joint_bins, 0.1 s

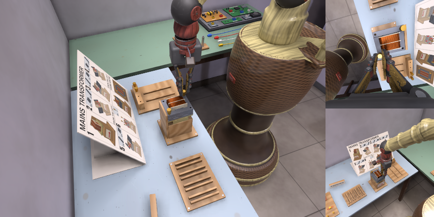R joints -21 -1 50 90 -1 42 116, 501 175 184, 0 -1 -100, 100 -9 0, 12. Torso joints 250. Base. Camera 670 705 680, -11 -67 -73, -97 22 -6

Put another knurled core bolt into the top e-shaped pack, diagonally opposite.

128 128 128 128 128 128 172 14 128 128 128 128
